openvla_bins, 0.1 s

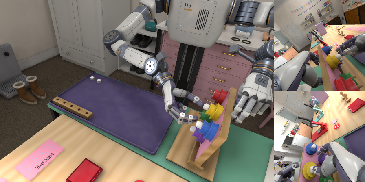R 190 63 570, 87 40 -30, -49 78 -38, 39, tips 15 20 124, 24 74 125, 6 74 125, -10 40 66, -21 39 60. L 303 71 552, -31 86 42, 41 -28 87, 46, tips 15 -16 124, 23 -77 126, 7 -77 125, -10 -40 66, -21 -39 59. Base. Camera 535, 6 -79 -60

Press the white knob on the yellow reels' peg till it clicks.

119 122 131 128 127 129 99 128 128 128 128 128 128 128 128 128 128 128 128 128 128 128 128 128 128 128 128 128 122 128 128 128 128 128 128 128 128 128 128 128 128 128 128 128 128 128 128
